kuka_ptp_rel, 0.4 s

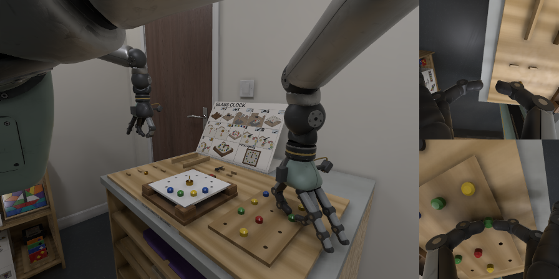R joints 113 47 -128 104 -66 10 -106, 517 -300 25, 0 0 -100, -34 -94 0, 11, tips 0 -16 128, 23 99 132, 0 13 130, -23 100 131. L joints 133 51 -135 113 -71 20 -122, 485 324 126, 0 -1 -100, 7 -100 1, 18, tips 0 19 129, 23 -103 129, 0 -17 130, -23 -102 129. Torso joints 706. Base. Camera 93 -452 303, 69 69 -22, 71 -71 0

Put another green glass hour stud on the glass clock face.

R: PTP_REL {A1 2.55, A2 -0.49, A3 1.78, A4 2.19, A5 -2.58, A6 1.75, A7 1.80}
R: GRIP(0.0)
R: SET_thumb({thumb_x 0.0, thumb_y 1.0, thumb_z -0.2})
R: SET_index({index_x 0.0, index_y -8.1, index_z 4.9})
R: SET_ring({ring_x 0.0, ring_y -7.3, ring_z 6.0})
L: PTP_REL {A1 0.10, A2 0.15, A3 -0.02, A4 0.16, A5 -0.04, A6 -0.06, A7 0.01}
L: GRIP(17.9)
